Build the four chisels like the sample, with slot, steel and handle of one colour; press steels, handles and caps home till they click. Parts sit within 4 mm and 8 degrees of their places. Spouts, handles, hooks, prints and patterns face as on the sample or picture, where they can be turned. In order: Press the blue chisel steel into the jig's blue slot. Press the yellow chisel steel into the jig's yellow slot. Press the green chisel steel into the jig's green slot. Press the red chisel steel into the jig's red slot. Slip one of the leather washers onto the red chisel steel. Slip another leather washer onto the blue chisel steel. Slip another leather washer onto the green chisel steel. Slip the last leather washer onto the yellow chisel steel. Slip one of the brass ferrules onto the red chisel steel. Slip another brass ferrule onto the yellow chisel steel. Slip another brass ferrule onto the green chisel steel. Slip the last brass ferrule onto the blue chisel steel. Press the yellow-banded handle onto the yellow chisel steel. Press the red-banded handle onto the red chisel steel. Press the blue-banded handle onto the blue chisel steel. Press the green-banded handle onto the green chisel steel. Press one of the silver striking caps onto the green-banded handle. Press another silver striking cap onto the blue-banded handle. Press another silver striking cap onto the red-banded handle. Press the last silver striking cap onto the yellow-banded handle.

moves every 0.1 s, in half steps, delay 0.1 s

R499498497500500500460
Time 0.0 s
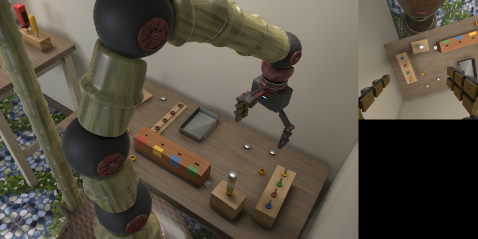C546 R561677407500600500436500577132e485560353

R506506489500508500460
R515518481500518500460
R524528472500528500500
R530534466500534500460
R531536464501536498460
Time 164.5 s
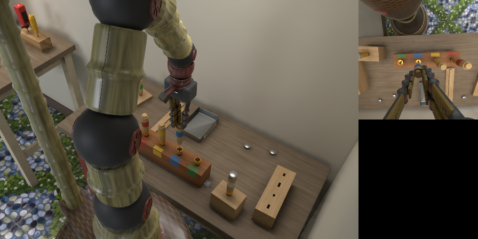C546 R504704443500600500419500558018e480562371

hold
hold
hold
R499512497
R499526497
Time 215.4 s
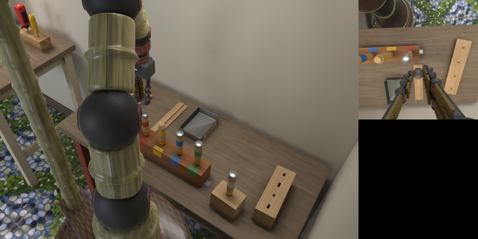C546 R473706474499600501419499558025e472571391

R560450419
R558470422
R552498430
R536522451
R518534476
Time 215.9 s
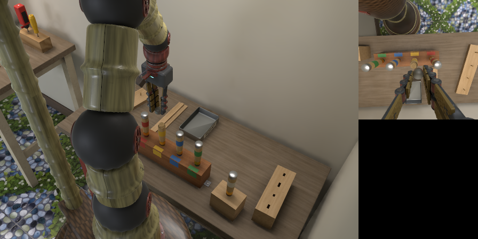C546 R486701457499600501419499558025e475565377

R507526492
hold
hold
hold
hold
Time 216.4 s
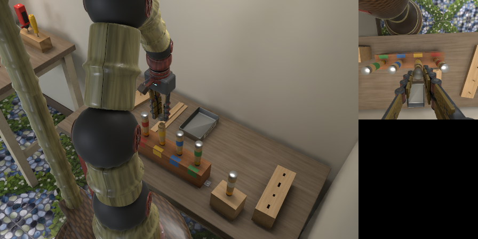C546 R488706455500600500419500558025e476566378

hold
hold
R500498500
hold
hold
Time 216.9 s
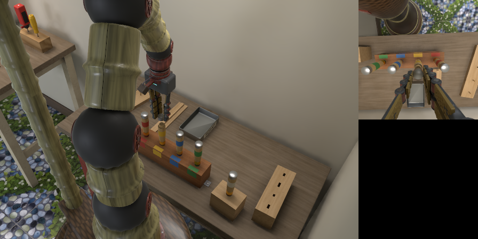C546 R488706456500600500419500558025e476566379

R500514496
R500530496
R500534496
R501524498
R500518496
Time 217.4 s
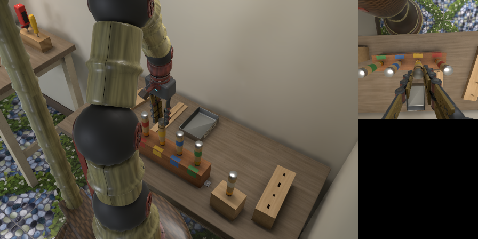C546 R488713456500600500419500558025e477569383

R498516495
R498518495
R500516496
R501514494
hold
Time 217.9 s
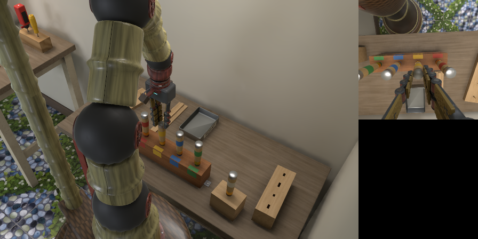C546 R488716455500600501419500558025e477570385

hold
R500506496
R499500497500500500513
R501498498
hold
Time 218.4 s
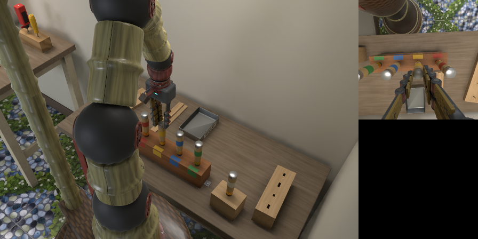C546 R488716455500600500419500558026e477570385

hold
hold
hold
R498492495500500500532
R499478497
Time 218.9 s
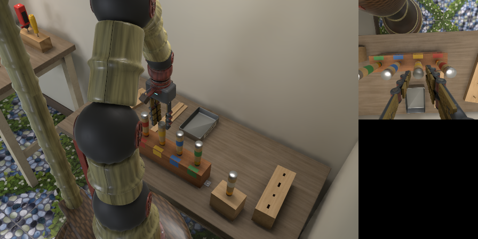C546 R488716455500600500419500558042e477570384

R497458496
R493436487
R485426474
R471434457
R462452445
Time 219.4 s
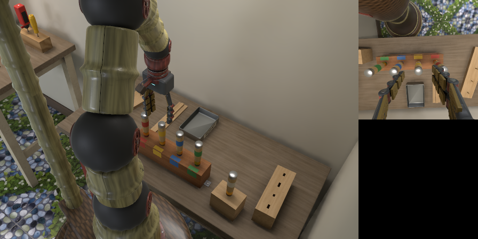C546 R485701451500600501419500558070e474563371

R467472452
R477484467
R489494483
R497496494
hold
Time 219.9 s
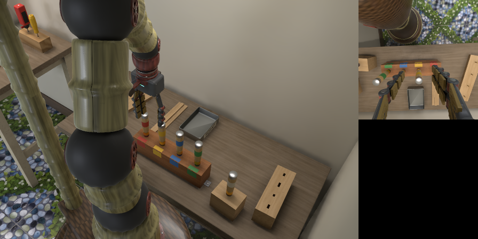C546 R479697443500600500419500558070e472561362

hold
hold
hold
R500496496
R498496495
hold
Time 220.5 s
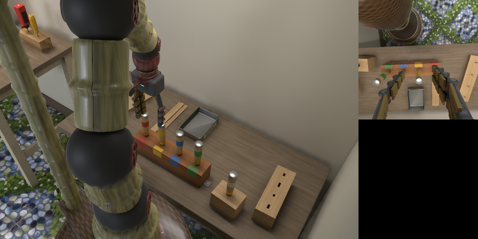C546 R479697443500600500419500558070e472561362

hold
hold
hold
hold
hold
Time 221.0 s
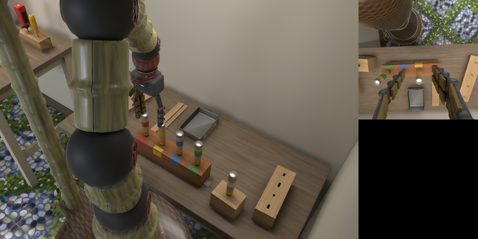C546 R479697443500600500419500558070e472561362

hold
hold
hold
hold
hold
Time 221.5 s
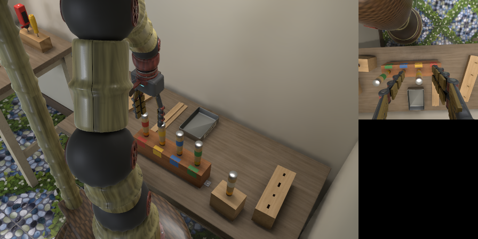C546 R479697443500600500419500558070e472561362

done
